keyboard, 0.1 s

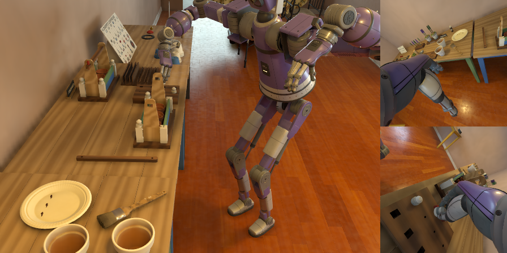R -131 751 1678, -29 95 -10, 30 -1 -95, 13, tips 15 36 125, 22 65 126, 3 64 125, -13 74 122. L 356 471 1036, 0 100 0, 83 0 55, 96, tips 15 12 123, 21 -106 124, 4 -106 125, -13 -107 122. Base. Camera 1663, 1 53 85, 100 -1 0

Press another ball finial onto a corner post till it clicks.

R> d5 r19 s12 x13
